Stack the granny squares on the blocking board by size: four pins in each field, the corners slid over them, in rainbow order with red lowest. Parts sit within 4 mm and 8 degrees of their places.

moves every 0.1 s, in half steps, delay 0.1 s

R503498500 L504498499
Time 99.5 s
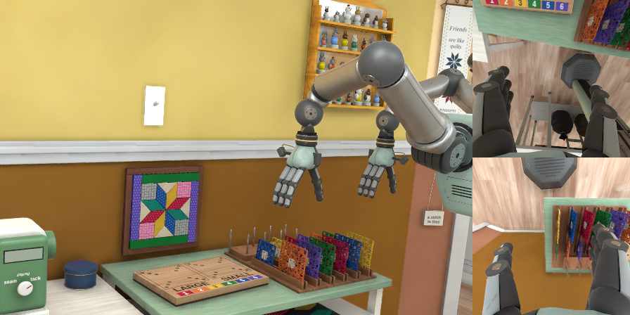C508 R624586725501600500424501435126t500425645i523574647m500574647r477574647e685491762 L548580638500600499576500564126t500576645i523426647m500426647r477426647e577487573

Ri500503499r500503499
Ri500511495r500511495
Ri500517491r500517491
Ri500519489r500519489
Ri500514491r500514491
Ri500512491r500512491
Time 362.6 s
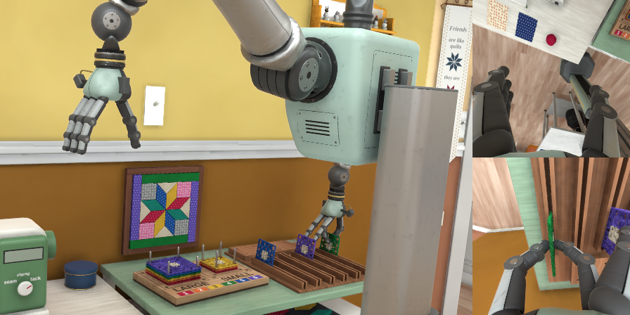C508 R592638756497600498418496443001t500490645i523599632m500509646r477599632e623533699 L437538536501600499562500578126t500576645i523426647m500426647r477426647e478446477

R503458497500502503500t500512494i500494505m500482491r500494505
R504438499501506507500i500494505r500494505
R505424496503512516500i500493505r500493505
R505412496504516520500i500493504r500493504
R503410497504518525500
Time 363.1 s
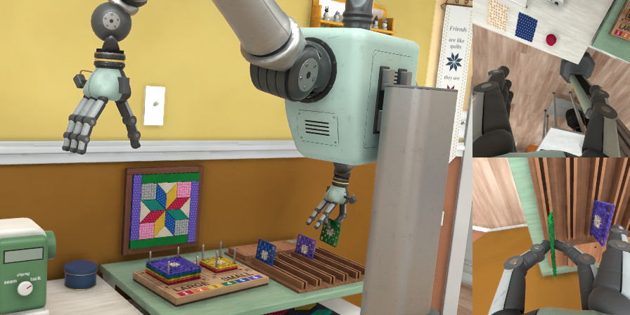C508 R592619756485599501414487451000t500491644i523589640m500509646r477588640e637521698 L437538536501600499562500578126t500576645i523426647m500426647r477426647e478446477

R497412497504520525500i500494504r500495503e559378496
R477430485504518525500i500493504r500493504
R455450467502516524500
R434476448499516524500i500497502
R424492441502518524500i500497501r500497501
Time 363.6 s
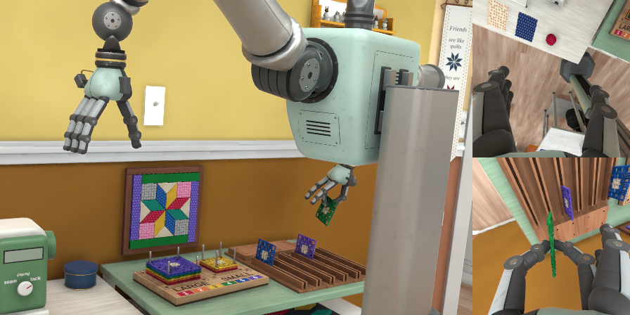C508 R583606750467594506411471465000t500491644i523582644m500509646r477582644e643488699 L437538535501600499562500578126t500576645i523426647m500426647r477426647e478446477

R420500439503516523500
R418504437504516520500i500499500r500497501
R417506439504516520500i500498501
R414506435503516523500
R416504437503518523500
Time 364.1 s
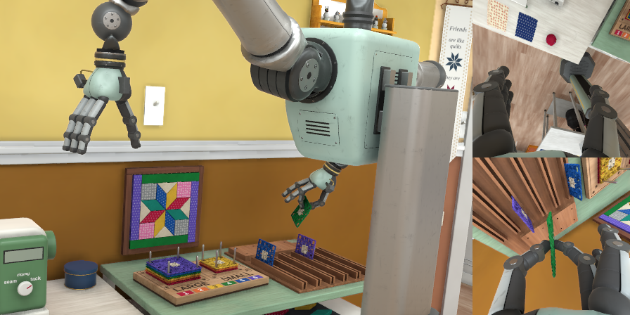C508 R560607733450585515414454478000t500491644i523579645m500509646r477578645e645491698 L437538535501600499562500578126t500576645i523426647m500426647r477426647e478446477

R414506435503518523500
R413506437503518523500
R414506435503520526500
R414504435503520526500
R417506436503520526500
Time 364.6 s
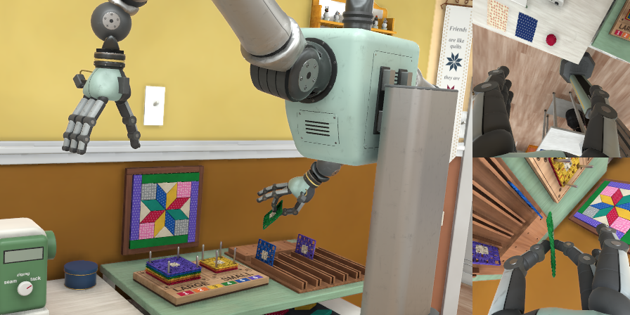C508 R535608716437572528423436492000t500491644i523578645m500509646r477578645e645513695 L437538535501600499562500578126t500576645i523426647m500426647r477426647e478446477

R416506437504522527500
R420508439504522527500
R424508441505522529500
R433506449505522529500
R440506451504524530500
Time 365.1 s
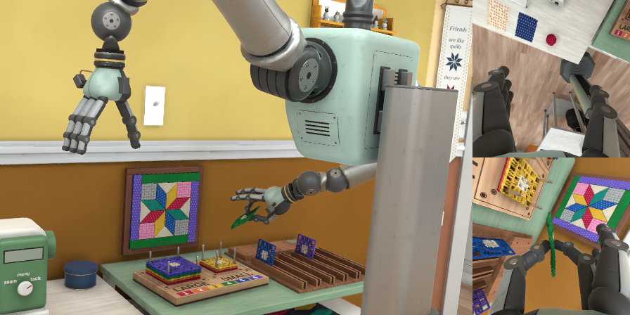C508 R513609701428553545442418504000t500491644i523578645m500509646r477578645e639548680 L437538535501600499562500578126t500576645i523426647m500426647r477426647e478446477

R446504456505524529500
R453506461504524527500
R458506467504524530500
R466516474505522529500
R472530479504524527500
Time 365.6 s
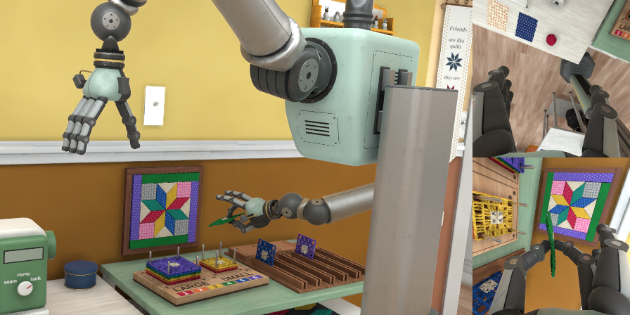C508 R500612692429530564471405512000t500491644i523578645m500509646r477578645e625571657 L437538535501600499562500578126t500576645i523426647m500426647r477426647e478446477

R482550484504522527500
R491562489504520525500
R498560494502516519500
R500550500501512514500
R501532502502506509500
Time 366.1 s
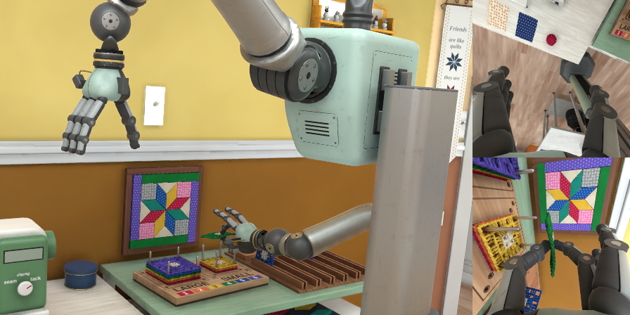C508 R497626690436516575490401512000t500491644i523578645m500509646r477578645e609579639 L437538535501600499562500578126t500576645i523426647m500426647r477426647e478446477

R503516500501504504500
R504506499
hold
R503500500
hold
hold
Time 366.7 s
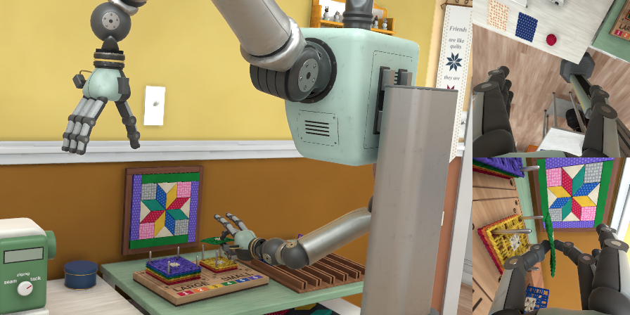C508 R497628690437515576492401512000t500491644i523578645m500509646r477578645e607580637 L437538535501600499562500578126t500576645i523426647m500426647r477426647e478446477

R503500500498500501500
hold
hold
R503498500501496504500
R506500501501496507500
R506508501499498506500
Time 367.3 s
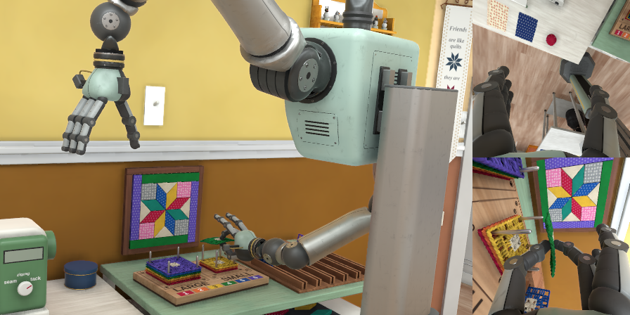C508 R497628690435513575494401512000t500491644i523578645m500509646r477578645e608580638 L437538535501600499562500578126t500576645i523426647m500426647r477426647e478446477

R504514499
R504516499501500502500
R504512499
R503500500
R501488502
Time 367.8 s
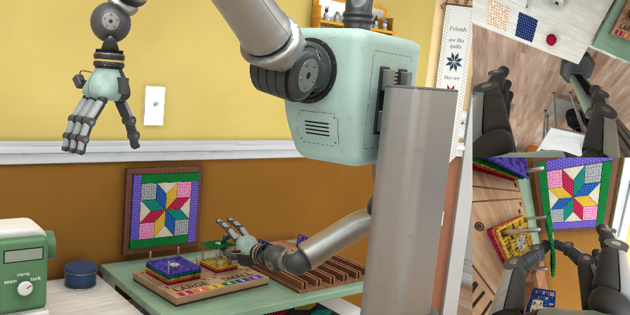C508 R498632689435512575496401512000t500491644i523578645m500509646r477578645e606580637 L437538535501600499562500578126t500576645i523426647m500426647r477426647e478446477

R503480500
R503478500
R503486500
R503494500
hold
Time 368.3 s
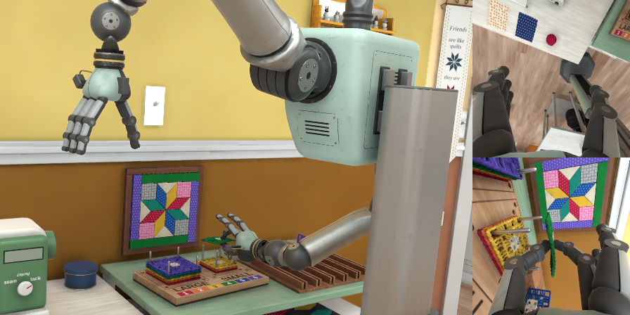C508 R498628690435512575496401512000t500491644i523578645m500509646r477578645e608580637 L437538535501600499562500578126t500576645i523426647m500426647r477426647e478446477

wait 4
R504498502
hold
hold
hold
R501504502504500502500
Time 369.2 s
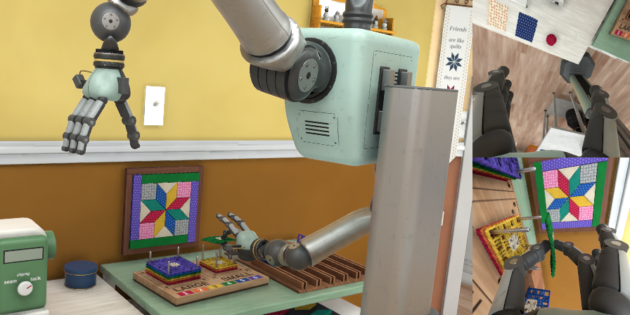C508 R498628690435512575496401512000t500491644i523578645m500509646r477578645e608580638 L437538535501600499562500578126t500576645i523426647m500426647r477426647e478446477

R501510502508500504500
R501516502512500506500
R501520502515502506500
R500518500511502504500
R502516499
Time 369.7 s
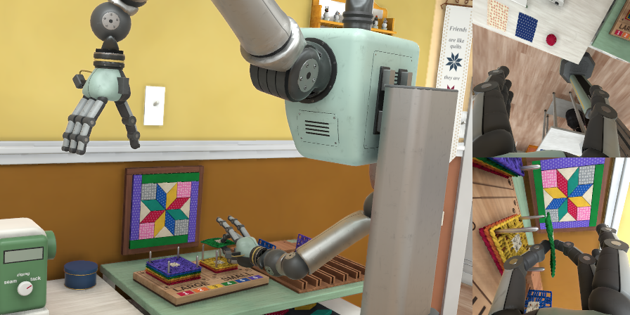C508 R498631690435502576500400502000t500491644i523578645m500509646r477578645e600581634 L437538535501600499562500578126t500576645i523426647m500426647r477426647e478446477

R503514500
R503514500
R503514500496500498500
R504512502492500493500e506500513
R503506500
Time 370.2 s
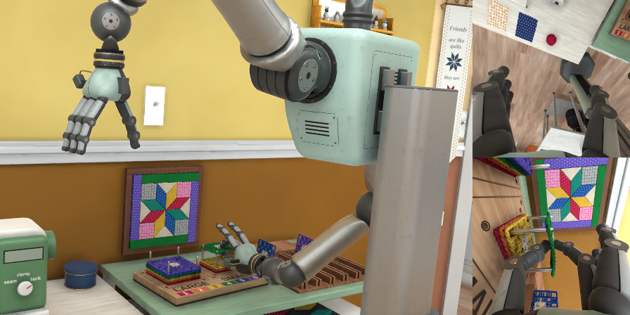C508 R498636690435504576498400504000t500491644i523578645m500509646r477578645e598581634 L437538535501600499562500578126t500576645i523426647m500426647r477426647e478446477

R503502500
hold
hold
hold
R502502499495500497500
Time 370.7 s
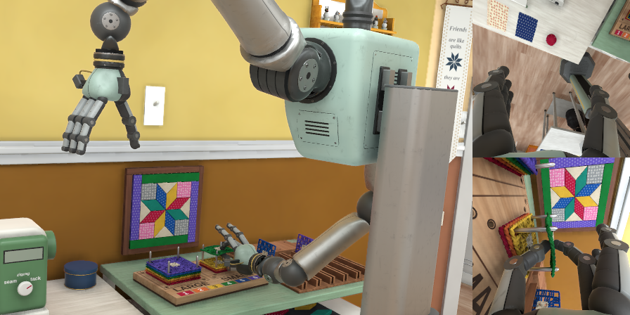C508 R498637690435505576497400505000t500491644i523578645m500509646r477578645e599581634 L437538535501600499562500578126t500576645i523426647m500426647r477426647e478446477

R502504499490500490500t500511495m500481490
R502504499484500487500
R501504502480500485500t500508496m500485493
R500504503479498484500t500503499m500495498
R500504503481498482500t500499500m500501500
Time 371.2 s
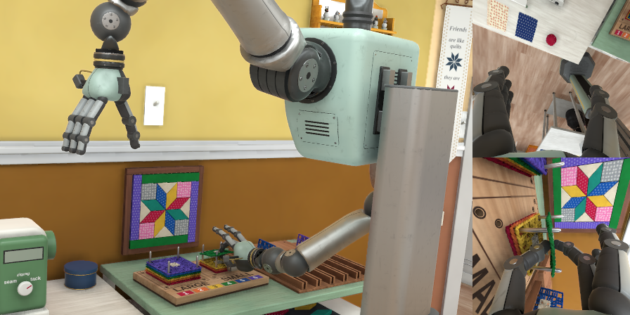C508 R497638690437525573485403520002t500490644i523578645m500509646r477578645e606580638 L437538535501600499562500578126t500576645i523426647m500426647r477426647e478446477

R500502503481500482500
R499498506478500482500t500499500m500501500
R499498506478500482500
R500498503481500482500t500497500m500503500
R503500500481500482500t500493500i500508496m500506500r500508496
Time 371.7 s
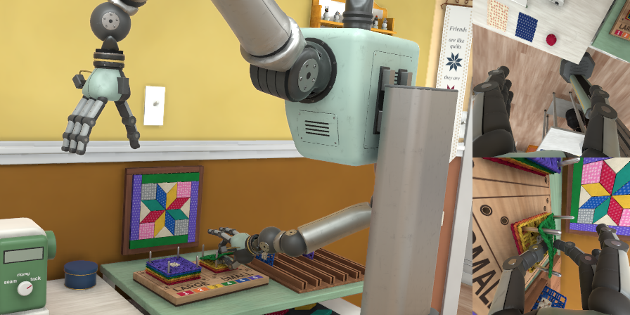C508 R497639691443549566469413538006t500488645i523578645m500512646r477578645e610579643 L437538535501600499562500578126t500576645i523426647m500426647r477426647e478446477

R508500494479500484500t500492500i500514492m500506500r500516491
R517500483483500488500t500494500i500514492m500504500r500517490
R525500474488500492500t500497500i500513491r500515490e519496505
R525500474493500495500i500512491r500511492e518496501
R521500478i500510492r500507494
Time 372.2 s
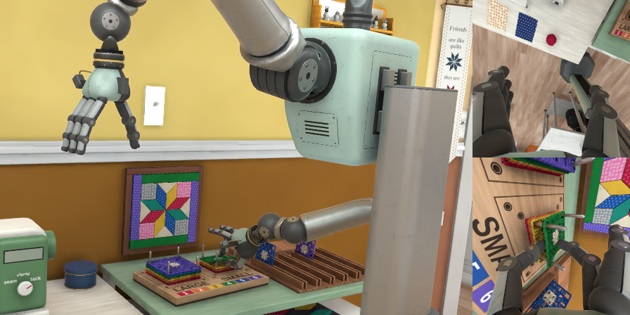C508 R501640685449563558460423549018t500482645i523597633m500517646r477600632e614578644 L437538535501600499562500578126t500576645i523426647m500426647r477426647e478446477

R511500488
R505500496r500501499
hold
Ri500501499r500502498
R503498500500498500500r500504496
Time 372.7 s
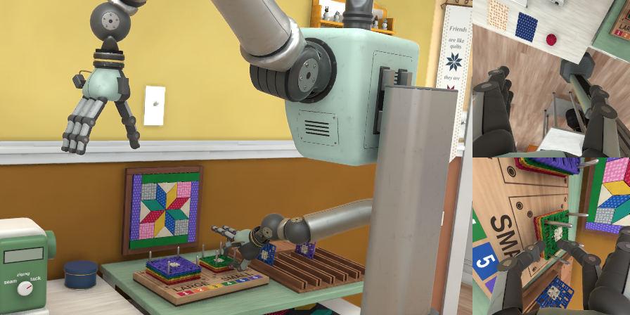C508 R502640684449563558460423549018t500481645i523602630m500517646r477599632e615578643 L437538535501600499562500578126t500576645i523426647m500426647r477426647e478446477

R504492502500496497500
R504484502499492493500r500503498
R501472502498484488500
R503464503499476486500r500504496
R506460508497472484500r500502498
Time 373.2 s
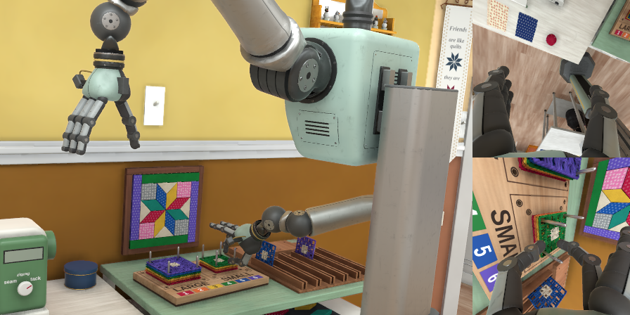C508 R502635684447568551448427543018t500481645i523602629m500517646r477601631e618575649 L437538535501600499562500578126t500576645i523426647m500426647r477426647e478446477

R510462510496470483500
R514468514496470480500
R518472519496470480500
R523480522496470480500
R531486529496470480500
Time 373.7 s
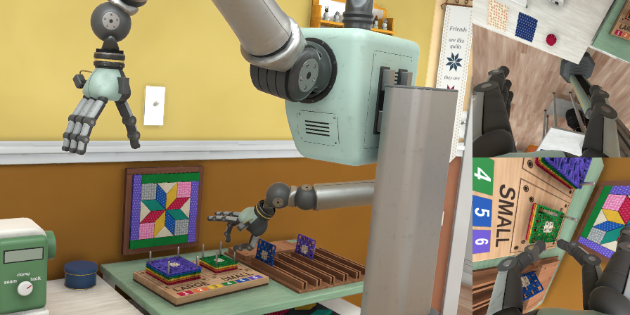C508 R506627688449579535425439526018t500481645i523602629m500517646r477602629e625570659 L437538535501600499562500578126t500576645i523426647m500426647r477426647e478446477

R534490529496470480500
R536492532496470480500
R535494534496470480500
R534494532496470480500
R534494532496470480500
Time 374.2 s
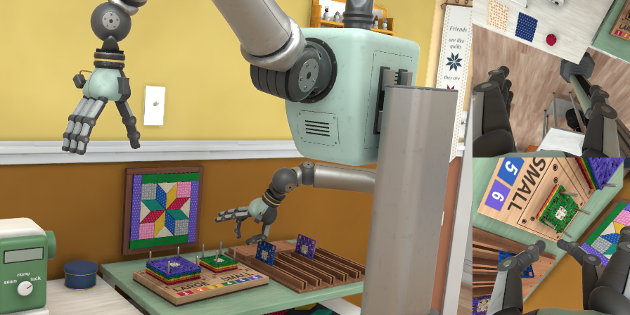C508 R515625697457588520411455504018t500481645i523602629m500517646r477602629e622568665 L437538535501600499562500578126t500576645i523426647m500426647r477426647e478446477

R534494532495470478500
R534492532495468478500
R534492532496470480500e473462565
R532492530496470480500e478452572
R535492534498470478500e478450569
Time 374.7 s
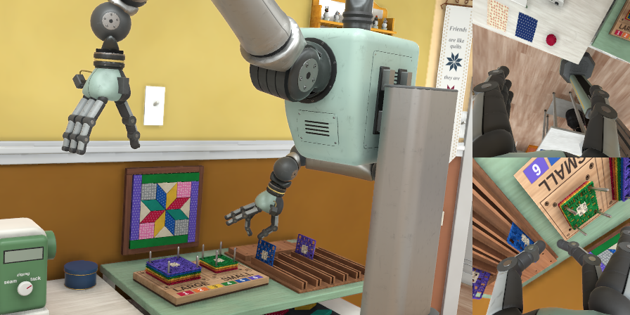C508 R524623706470595507406473478018t500481645i523602629m500517646r477602629e616559681 L437538535501600499562500578126t500576645i523426647m500426647r477426647e478446477

R535492534498470478500e477450560
R532494530496470480500e474450554
R529498526496470480500e473448553
R526504523498472478500e469446551
R515512516499476483500e465462533
